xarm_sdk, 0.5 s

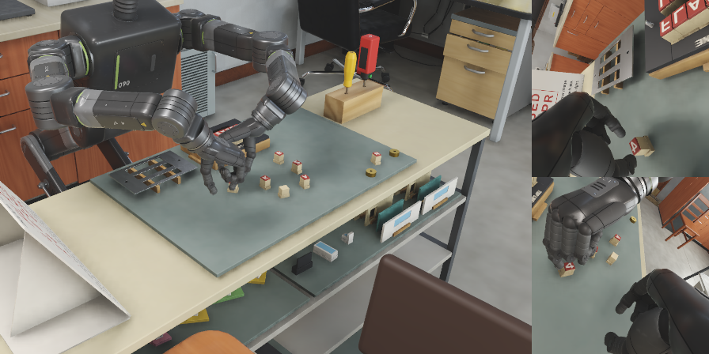R 680 -169 98, 0 0 -100, 31 95 0, 14, tips 15 26 124, 15 68 125, 6 43 74, -10 40 66, -21 39 60. L 606 -74 58, 24 -33 -91, 81 58 0, 13, tips 16 -27 124, 15 -67 126, 7 -43 74, -10 -40 66, -21 -39 60. Base. Camera 1498 -897 793, -59 62 -52, 70 71 4
right.set_servo_cartesian([679.7, -169.4, 98.3, 179.8, -0.2, 162.0])
right.set_gripper_position(128)
right.move_thumb(14.9, 26.2, 123.9)
right.move_index(15.4, 68.0, 125.3)
right.move_middle(6.3, 43.3, 73.7)
right.move_ring(-9.8, 40.4, 66.0)
right.move_little(-21.1, 39.0, 59.7)
left.set_servo_cartesian([605.8, -73.9, 58.4, -179.9, 24.2, 125.8])
left.set_gripper_position(119)
left.move_thumb(15.7, -26.6, 124.0)
left.move_index(15.4, -66.9, 125.6)
left.move_middle(6.5, -43.3, 74.3)
left.move_ring(-9.7, -40.3, 66.0)
left.move_little(-21.0, -39.5, 59.6)
base.move(0.0, 0.0, 0.0)

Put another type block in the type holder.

right.set_servo_cartesian([679.7, -169.2, 98.0, 179.8, -0.2, 162.0])
right.move_thumb(15.0, 26.5, 124.0)
right.move_index(14.5, 67.0, 125.2)
right.move_middle(6.2, 43.5, 73.9)
right.move_ring(-9.9, 40.4, 65.9)
right.move_little(-20.9, 38.9, 59.7)
left.set_servo_cartesian([606.0, -72.8, 41.1, -179.8, 24.1, 126.0])
left.set_gripper_position(58)
left.move_thumb(14.7, -28.8, 124.1)
left.move_index(15.4, -60.4, 124.8)
left.move_middle(6.5, -43.4, 74.5)
left.move_ring(-9.8, -40.3, 66.1)
left.move_little(-20.8, -39.5, 59.6)
